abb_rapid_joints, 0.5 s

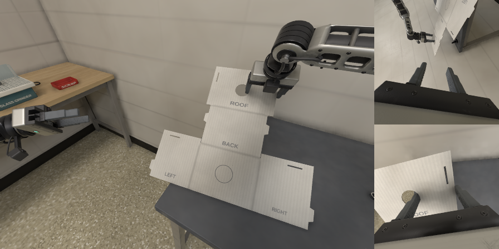R joints 124 70 -119 112 -113 81 -101, 487 -398 225, 47 -34 -81, -59 -81 0, 87. L joints 64 42 -67 54 163 -81 137, 548 170 202, 0 -100 0, 59 0 -81, 50. Torso joints 403. Base. Head -17 40. Camera 122 -25 466, 73 -22 -64, -29 -96 0
T_ROB_R: MoveAbsJ [124.2,69.7,-119.0,112.4,-113.2,80.9,-101.2], vmax, fine, tool0;
T_ROB_R: g_MoveTo 87.3;
T_ROB_L: MoveAbsJ [64.3,42.0,-66.9,54.5,162.9,-80.5,137.1], vmax, fine, tool0;
T_ROB_L: g_MoveTo 49.8;
Set_torso [402.7];
Set_base [0.0,0.0,0.0];
Set_head [-16.8,39.9];

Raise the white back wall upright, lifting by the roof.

T_ROB_R: MoveAbsJ [123.7,68.8,-118.8,112.2,-113.5,80.3,-100.9], vmax, fine, tool0;
T_ROB_R: g_MoveTo 77.3;
T_ROB_L: MoveAbsJ [64.4,41.2,-66.9,54.1,162.6,-80.4,137.2], vmax, fine, tool0;
Set_base [0.0,0.0,-0.9];
